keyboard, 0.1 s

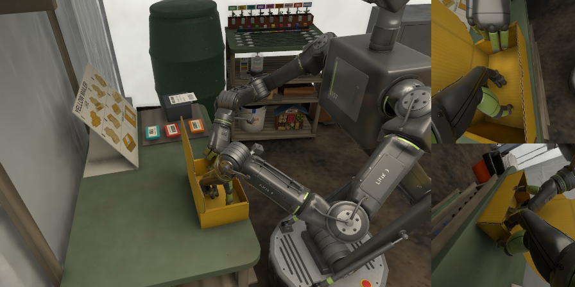R -41 682 812, -51 86 -3, 17 7 -98, 15, tips 16 36 123, 23 66 124, 6 66 124, -10 43 56, -22 41 51. L -8 701 666, 8 99 -15, 64 -16 -75, 50, tips 15 -14 124, 24 -79 125, 7 -79 125, -10 -40 66, -21 -39 60. Base. Camera 1504, -2 59 81, 100 3 0

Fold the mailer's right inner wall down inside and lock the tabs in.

R> d4 r17 w2 k1 l1 z33 index 0 -1 0 ring 0 0 1 little 0 0 2
